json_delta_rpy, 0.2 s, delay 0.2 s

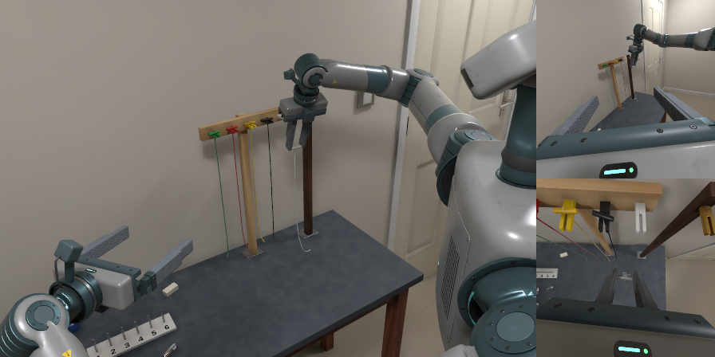R 496 -564 479, 23 -28 -93, -79 -61 -1, 34. L 638 45 548, -12 -98 -16, -99 12 1, 128. Camera 257 592 1003, 24 -85 -48, -97 -25 -5

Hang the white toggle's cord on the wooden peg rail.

{"right": {"position": {"x": 3.1, "y": -10.7, "z": 21.8}, "rotation": {"roll": -0.4, "pitch": -0.1, "yaw": 1.7}, "grip": 0.19}}
